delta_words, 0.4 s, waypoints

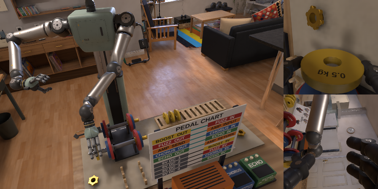R -643 611 1016, 98 -4 -19, -4 -100 1, 45, tips 0 -32 145, 23 31 146, 0 31 146, -23 31 147. L -326 877 689, 18 80 -57, -26 60 76, 78, tips 0 51 145, 23 -78 145, 0 -45 146, -23 -78 145. Base. Camera 980, -5 59 81, 100 8 0

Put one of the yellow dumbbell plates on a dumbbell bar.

R right 0 open 1t500500500i500500500m500500500 L right 5 up 2 away 1 tipaway 0 close 15t500469496i500500500m500542489r500500500 B500500500
